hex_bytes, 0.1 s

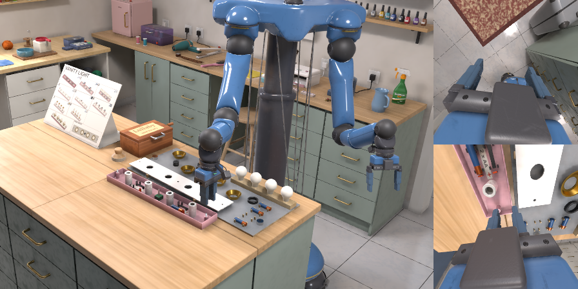R 9 917 1513, 0 100 1, 65 0 76, 28. L 668 940 1677, 6 97 -25, -100 5 -7, 94. Base. Camera 999, 2 43 90, 100 -4 0

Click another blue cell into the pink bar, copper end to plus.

70E86C8418097FB819B48800800800800800800000800800800
